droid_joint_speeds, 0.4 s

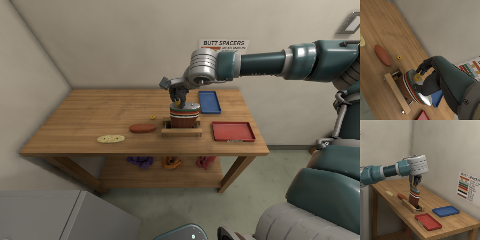R joints 124 55 -122 119 -108 55 -121, 538 -142 1000, 2 0 -100, 98 21 2, 33, tips 15 23 124, 24 71 125, 6 71 125, -10 41 66, -21 39 59. Torso joints 646. Base. Head -18 48. Camera 137 -20 1365, 63 -20 -75, -30 -95 1

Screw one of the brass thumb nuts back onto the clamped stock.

[-0.12, 0.15, 0.09, -0.21, 0.68, -0.35, -1.49, 0.77, 0.000, 0.013, 0.000, 0.000, -0.016, 0.001, 0.000, -0.015, 0.000, 0.000, 0.000, 0.000, 0.000, 0.000, 0.000, 0.000, 0.000, 0.000, 0.000, 0.00, 0.00]
